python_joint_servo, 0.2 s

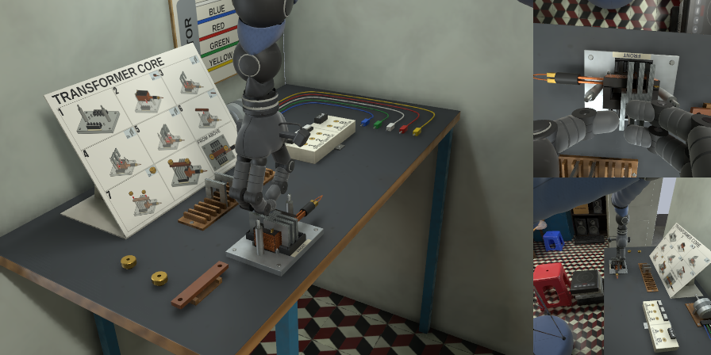R joints -21 115 7 128 -64 10 103, 511 -529 897, -2 0 -100, 84 54 -1, 6, tips 0 -15 159, 15 13 160, -15 13 160. Torso joints 620. Camera 833 262 1390, -34 -82 -46, -92 40 -5
arm.servo_j([-0.363, 2.008, 0.123, 2.234, -1.120, 0.168, 1.802])
arm.gripper.move(0.006)
arm.move_thumb(0.000, -0.015, 0.159)
arm.move_index(0.015, 0.013, 0.160)
arm.move_middle(-0.015, 0.013, 0.160)
torso.move(0.620)

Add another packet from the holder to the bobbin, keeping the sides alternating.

arm.servo_j([-0.313, 2.007, 0.104, 2.210, -1.147, 0.202, 1.768])
